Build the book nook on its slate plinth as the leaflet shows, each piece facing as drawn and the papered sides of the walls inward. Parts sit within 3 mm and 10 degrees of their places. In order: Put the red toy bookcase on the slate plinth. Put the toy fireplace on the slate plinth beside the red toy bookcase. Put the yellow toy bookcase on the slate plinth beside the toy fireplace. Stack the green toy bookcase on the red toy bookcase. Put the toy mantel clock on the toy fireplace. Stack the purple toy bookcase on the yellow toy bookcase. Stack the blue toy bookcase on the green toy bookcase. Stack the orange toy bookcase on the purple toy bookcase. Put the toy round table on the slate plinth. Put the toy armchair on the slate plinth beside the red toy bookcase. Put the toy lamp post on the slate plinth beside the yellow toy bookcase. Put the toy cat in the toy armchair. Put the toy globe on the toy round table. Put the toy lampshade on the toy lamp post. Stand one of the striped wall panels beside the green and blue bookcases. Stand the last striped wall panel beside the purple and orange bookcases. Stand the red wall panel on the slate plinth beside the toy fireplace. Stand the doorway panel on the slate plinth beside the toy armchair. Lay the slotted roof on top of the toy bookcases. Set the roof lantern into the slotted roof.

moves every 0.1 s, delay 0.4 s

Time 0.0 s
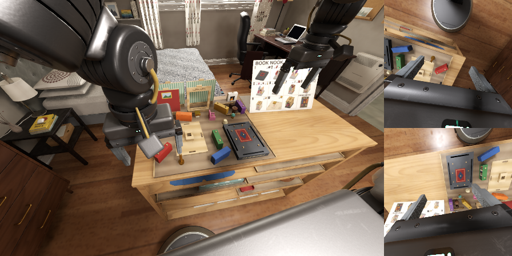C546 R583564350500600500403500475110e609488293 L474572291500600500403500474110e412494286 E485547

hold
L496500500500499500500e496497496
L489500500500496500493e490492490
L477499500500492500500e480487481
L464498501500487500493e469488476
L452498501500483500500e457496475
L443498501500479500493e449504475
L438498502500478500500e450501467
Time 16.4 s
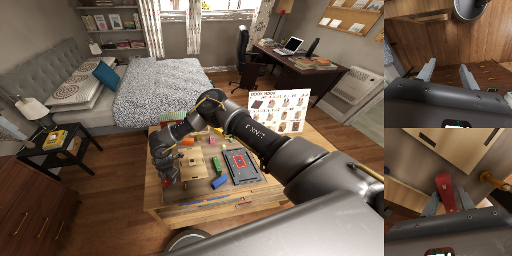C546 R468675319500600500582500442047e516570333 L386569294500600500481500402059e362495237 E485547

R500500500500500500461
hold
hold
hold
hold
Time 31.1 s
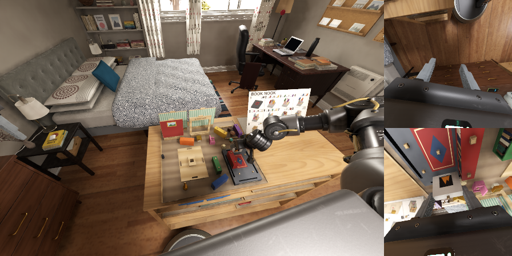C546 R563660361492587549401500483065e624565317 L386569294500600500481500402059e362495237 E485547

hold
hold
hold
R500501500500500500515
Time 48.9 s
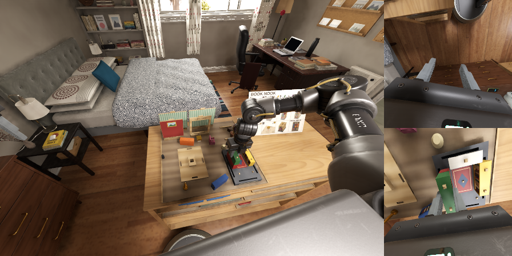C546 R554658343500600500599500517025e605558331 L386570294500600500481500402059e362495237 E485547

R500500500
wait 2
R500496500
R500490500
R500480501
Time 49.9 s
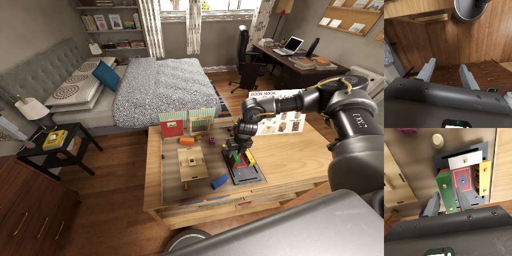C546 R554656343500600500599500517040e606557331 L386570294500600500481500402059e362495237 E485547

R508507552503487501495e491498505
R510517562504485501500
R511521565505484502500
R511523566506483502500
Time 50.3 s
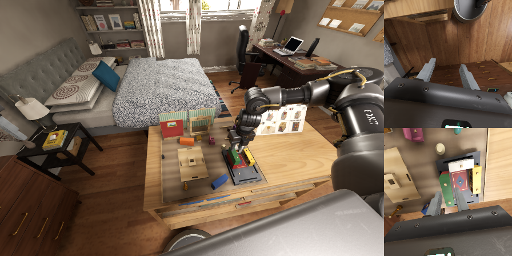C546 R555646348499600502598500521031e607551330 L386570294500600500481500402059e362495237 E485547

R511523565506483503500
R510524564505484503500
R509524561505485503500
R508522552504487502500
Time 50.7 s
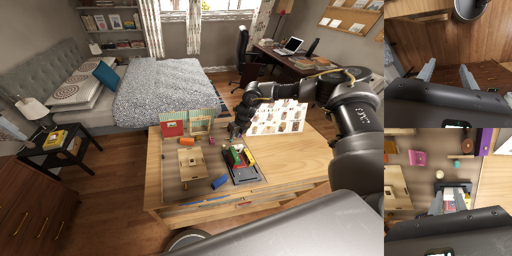C546 R558651371497600506592500540026e602553333 L386570294500600500481500402059e362495237 E485547

R506520539504490501500
R503515524503494501500
R502510512502497500500
hold
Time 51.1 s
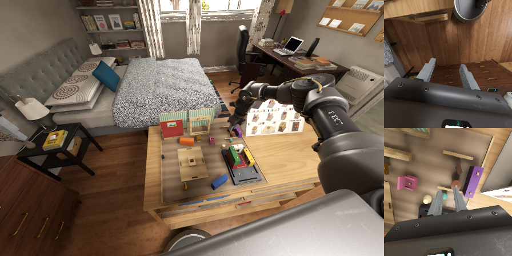C546 R563661396491599510581501559026e589561339 L386570294500600500481500402059e362495237 E485547

hold
hold
hold
hold
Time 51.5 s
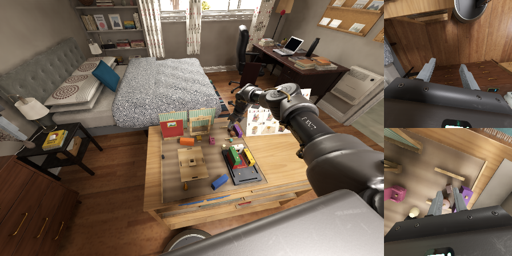C546 R565667407488599512574500567026e577570341 L386570294500600500481500402059e362495236 E485547

hold
R500503500
R500506500500499500500
R499511500
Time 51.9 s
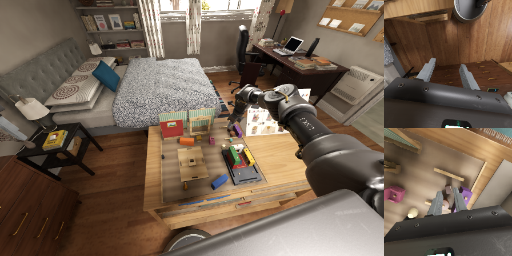C546 R565667408489599513574500567026e576571341 L386570294500600500481500402059e362495237 E485547

R499513500
R499514500
R500513500
R500512500
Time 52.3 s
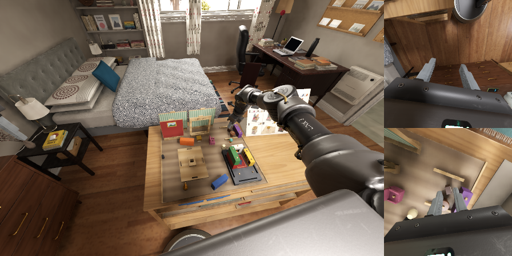C546 R565668408489599513574500567026e575572341 L386570294500600500481500402059e362495237 E485547

R500511500
R500508500
R500506500
hold
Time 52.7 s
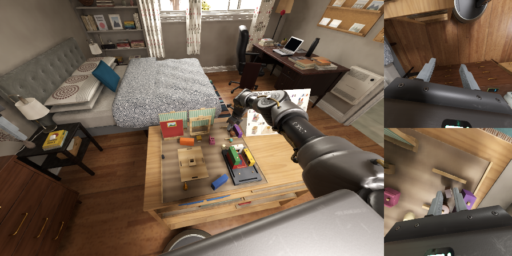C546 R564673408489599512573500568026e572577340 L386570294500600500481500402059e362495237 E485547

R500501500
hold
R500500500500499501474
hold
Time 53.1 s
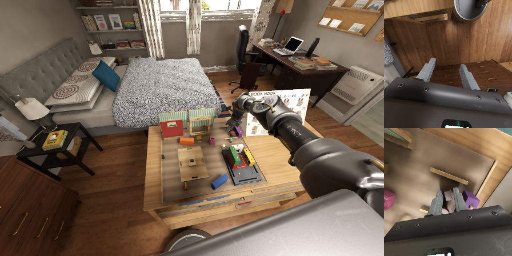C546 R564677408489599512574500568026e569581340 L386570294500600500481500402059e362495237 E485547

R500500500500500500500
hold
hold
hold
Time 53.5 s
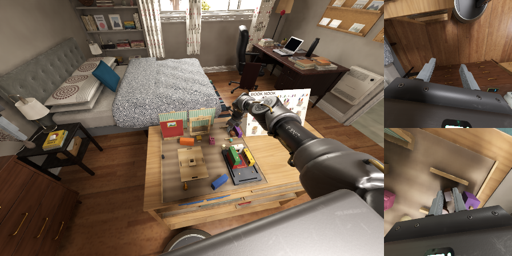C546 R564677408488598512573500568017e569581340 L386570294500600500481500402059e362495237 E485547

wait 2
R501497500
R500493500
R500484500500501500500
R500476498500503500500
R501470496500509500500
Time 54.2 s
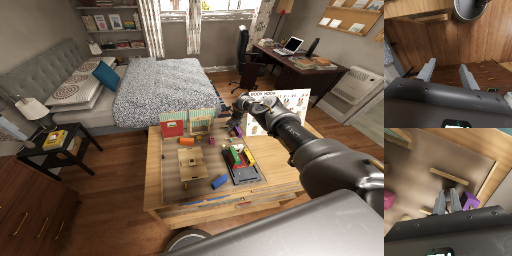C546 R564677408488599512573500568013e569581340 L386570294500600500481500402059e362495237 E485547

R501470494500517500500
R500475492500527500500
R500482490500534501500
R500487488499538501500
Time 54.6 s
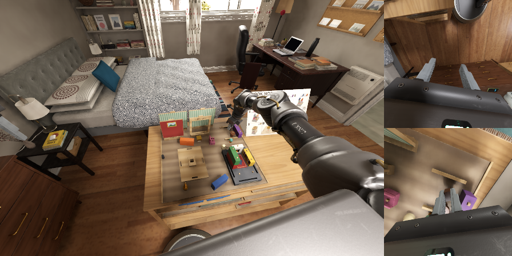C546 R565670407489598513575500566013e577572340 L386570294500600500481500402059e362495237 E485547

R501489487499540500500
R500490485499540500500e509494498
R500490482500541500500
R500490475500541500500
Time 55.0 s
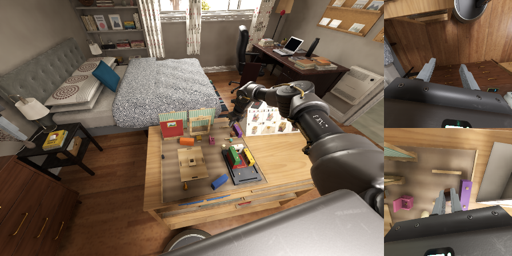C546 R564662405493598517592500538013e585566340 L386570294500600500481500402059e362495237 E485547

R500489468500541500500
R500490459499541500500
R500490453499541500500e514490495
R499490450499541500500e511479496
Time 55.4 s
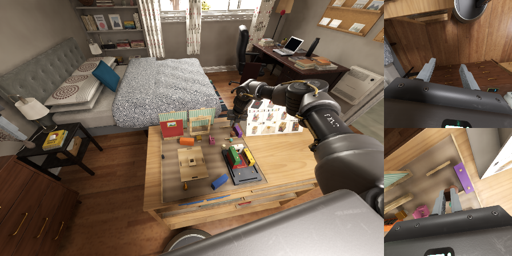C546 R565657399503598517599500484013e590564338 L386569294500600500481500402059e362495237 E485547

R499490448499541500500e506473499
R499493452499537501500e502473499 Le500500500
R500497458498532501500e501481499 Le500501501
R500502469498524500500e500493500
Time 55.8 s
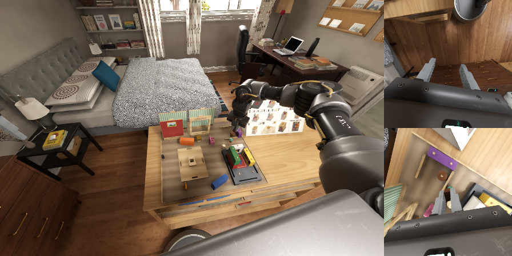C546 R564653384512598514574501433013e596563336 L386569294500600500481500402059e362495237 E485547

R500506479499517500500
R500508490499509500500
R500507496
R500504499
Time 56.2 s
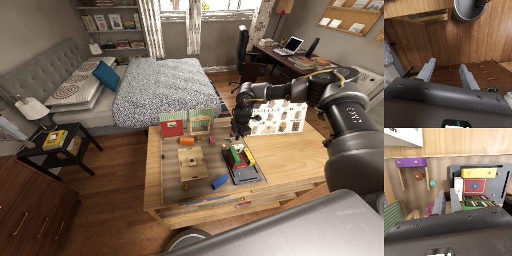C546 R564650365516598507531501405013e599553335 L386570294500600500481500402059e362495237 E485547

hold
hold
hold
hold
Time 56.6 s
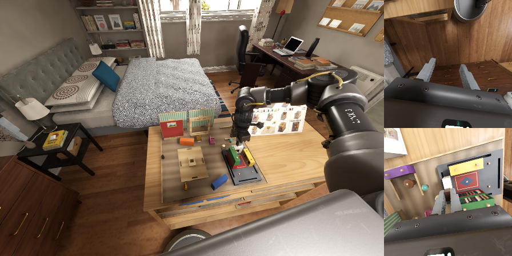C546 R564653359517598503516500401013e599555335 L386570294500600500481500402059e361496237 E485547

hold
hold
hold
hold
hold
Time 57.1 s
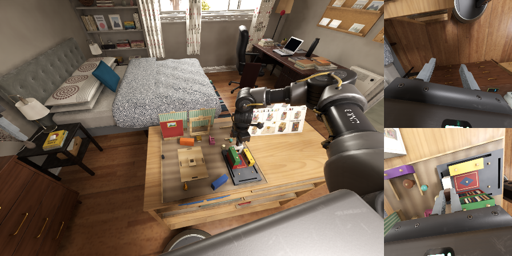C546 R564653359517598503516500401013e599555335 L386570294500600500481500402059e361496237 E485547

R500501500
R501502501
R501504501
R501505500
R501505499
R501505499
R500505500
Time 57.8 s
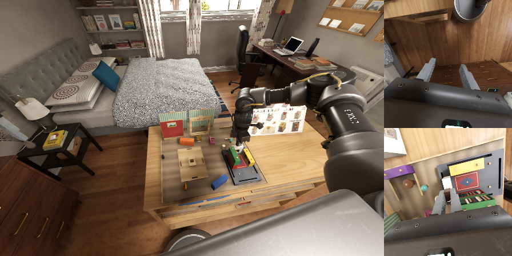C546 R564654360517598503516500401013e599555335 L386570294500600500481500402059e361496237 E485547

R500505500
hold
hold
hold
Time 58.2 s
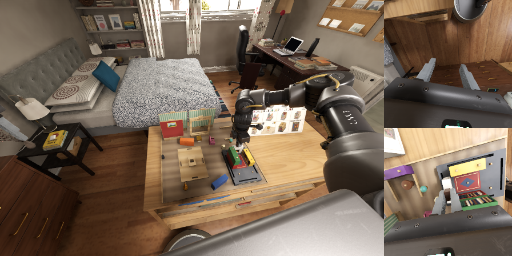C546 R564656360517598503516500401013e599556335 L386570294500600500481500402059e361496237 E485547

R500501500500500500515
hold
R500500500
hold
hold
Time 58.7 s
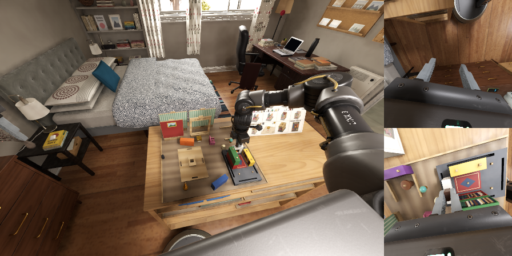C546 R564657360517598503516500401013e598557335 L386570294500600500481500402059e361496237 E485547

hold
R500499500
R500496500
R500491500
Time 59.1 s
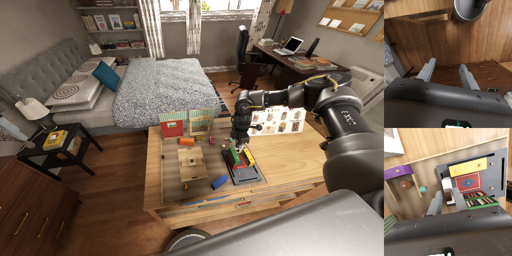C546 R564657359517598503516500401028e598557335 L386570294500600500481500402059e361496237 E485547

R500481501
R501473502500502501503e505479497
R502471507500507503500e506477496
R504476514499514505506e506481496
R506487525499522508500e505491497
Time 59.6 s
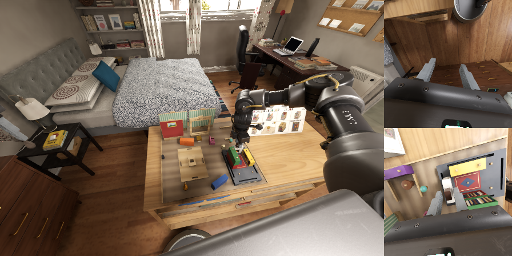C546 R564655360517598503516500401028e599556335 L386570294500600500481500402059e361496237 E485547

R508501533500529510506
R510510538502534511500
R511513541504537512504
R511515542506538512500
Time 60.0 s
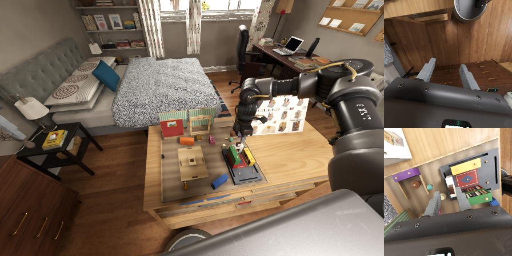C546 R565644363514599501507500400037e601548334 L386569294500600500481500402059e362495237 E485547

R510515541507538511500
R510515541508538510500
R510515542510538509500
R510516542511537507500e499519499
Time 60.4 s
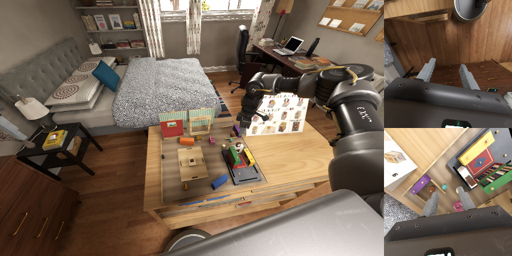C546 R569646377499600500462500407047e603552332 L386569294500600500481500402059e362495236 E485547

R509516539511535506500e496519501
R507515532510529504500e495517500
R505514524508523502500e493516501
R502511515506514501500
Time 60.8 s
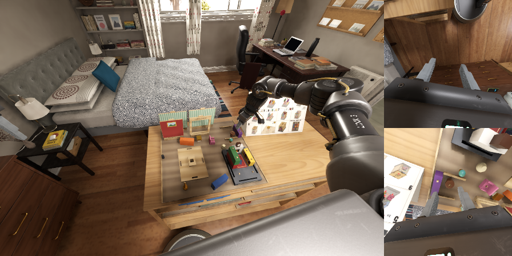C546 R574653396488598517417499444047e604562332 L386569294500600500481500402059e362495237 E485547

R501508507503507500500
R501505502
hold
hold
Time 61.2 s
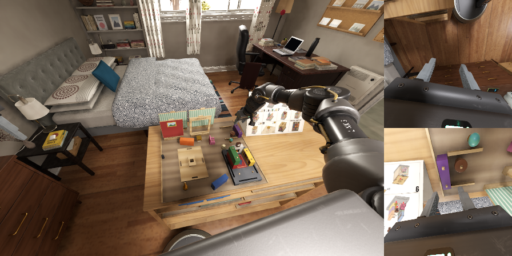C546 R576658407492595530403500476047e601567333 L386569294500600500481500402059e362495237 E485547

hold
R499503500
R499508500
R499515500501500500500
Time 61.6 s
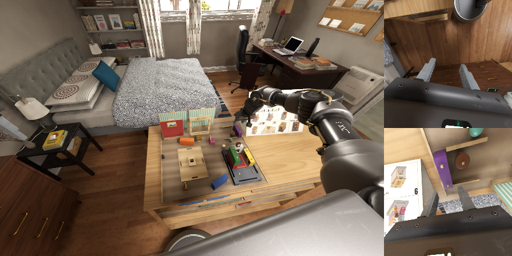C546 R577661409494594533402500482047e600569333 L386570294500600500481500402059e362495237 E485547

R499520500
R500523500
R500523500
R500518500
R500512500
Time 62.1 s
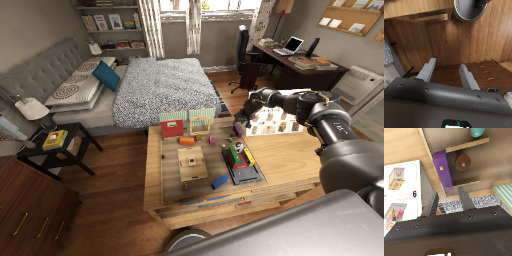C546 R577664409494594534402500482047e599571333 L386570294500600500481500402059e362495237 E485547

R500505500
hold
hold
R500500500500500500460
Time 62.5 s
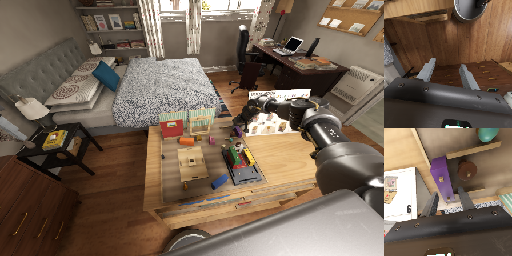C546 R576673409494594534402500482047e596577333 L386570294500600500481500402059e362495237 E485547

R501500500500500500460
R500500500500500500460
R500500500500500500467
hold
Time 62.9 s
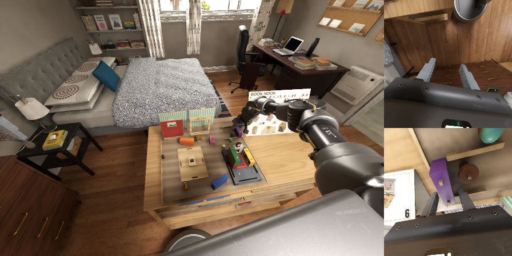C546 R576674409494594534402500482047e595578333 L386570294500600500481500402059e362495237 E485547

hold
hold
hold
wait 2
R500497499
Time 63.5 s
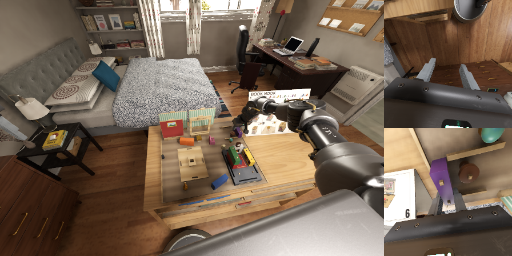C546 R577674409494594534402500482025e595578333 L386570294500600500481500402059e362495237 E485547

R500493498500498501500
R501487494500491500500
R501481487500484500500
R501475480500474500500e529476491
R501471474500466500500e532470487
R501468470499460500500
R502468467499458500500
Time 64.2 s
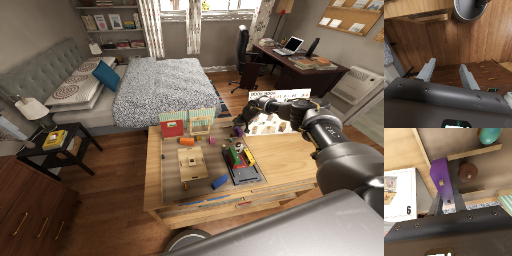C546 R577671407492594534403500475025e601575331 L386570294500600500481500402059e362495237 E485547

R502468467499457500500
R501469467499457500500
R500468468499457500500
R501469468500457500500
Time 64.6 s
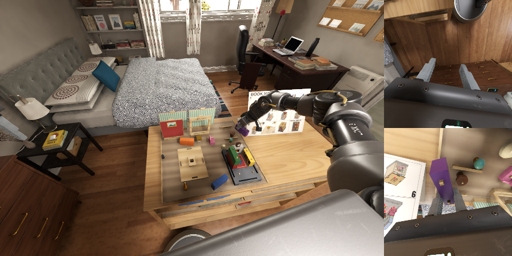C546 R577659397477594526426501433025e613563326 L386570294500600500481500402059e361495237 E485547

R501474468500457500500e501474499
R501480467499457500500e497480502
R501489467499457499500e494489504
R501498467499457499500e492497506
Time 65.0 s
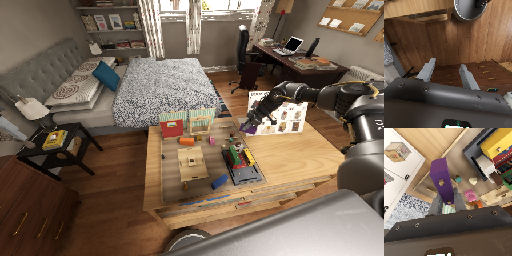C546 R577647384467594509476501403025e618554323 L386570294500600500481500402059e361495237 E485547

R501505468499457499500e491500508
R501509468500457500500e488496508
R501512468500457500500e488497508
R501510468500457500500e492501506
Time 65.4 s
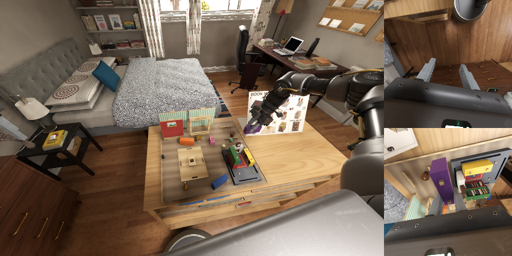C546 R578639371468594489534501406025e617548323 L386569294500600500481500402059e362495237 E485547

R501510468500458499500
R501511468500458499500
R501512470500461499500
R502513474499466500500
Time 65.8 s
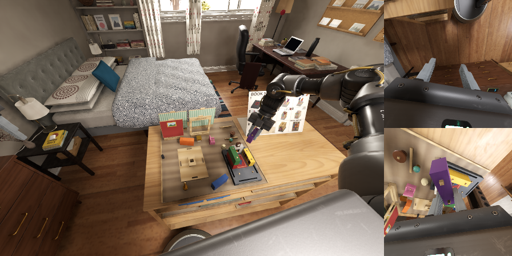C546 R578644358480594473582501442025e613548326 L386569294500600500481500402059e362495237 E485547

R501513481499475500500
R501513487500483500500
R500510494500492500500
R500507498500497500500
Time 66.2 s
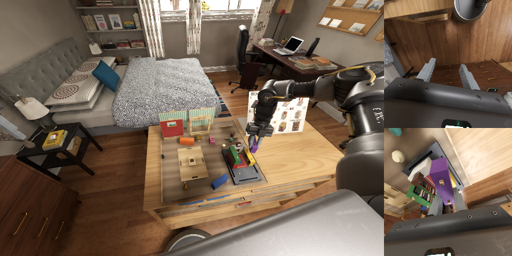C546 R578647347496594467599500489025e611548328 L386569294500600500481500402059e362495237 E485547

R500504500
hold
hold
hold
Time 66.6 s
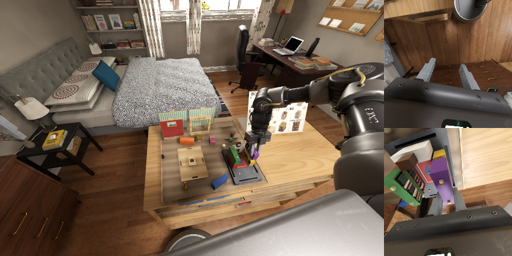C546 R579652341505594466599500516025e609549329 L386569294500600500481500402059e362495237 E485547

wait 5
R500501499
R500502499
R500504499
R500504499
R500505499
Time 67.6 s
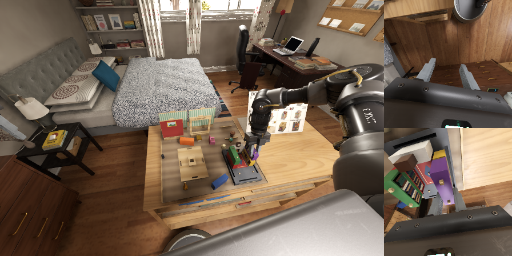C546 R579653341506594466599500516025e608550329 L386569294500600500481500402059e362495237 E485547

R500505500
R500505500
R500504500
hold
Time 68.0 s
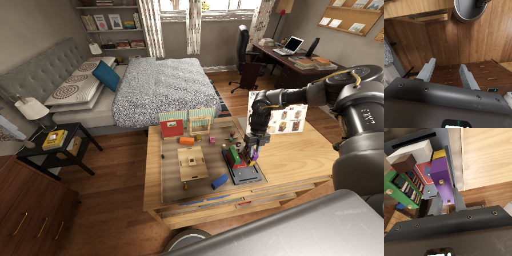C546 R579655341506594466599500516025e608551330 L386569294500600500481500402059e362495237 E485547

hold
R500501500501500500515
R500500500
hold
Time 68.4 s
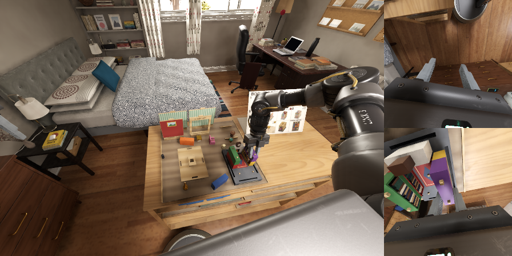C546 R579657341506594466599500516025e608552330 L386569294500600500481500402059e362495237 E485547

hold
R500496500
R499491499
R498483498500498500500
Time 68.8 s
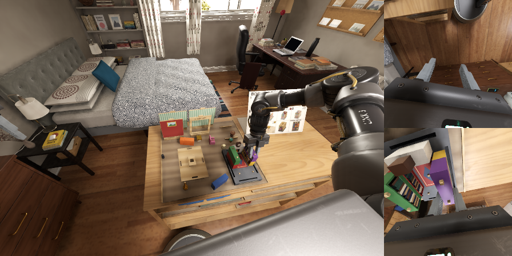C546 R579657341506594467599500516033e608552330 L386569294500600500481500402059e362495237 E485547

R496476497501495500500
R490470494502488501500
R485469490503481501504
R478472486504472502500
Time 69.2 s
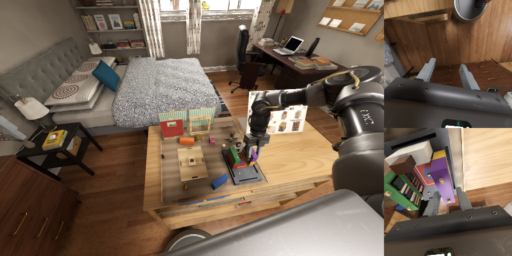C546 R579654340506594467599500517040e609550329 L386569294500600500481500402059e362495237 E485547

R472475484505466502506
R469477482505462503500
R468479481505462504500
R468486481504462506500
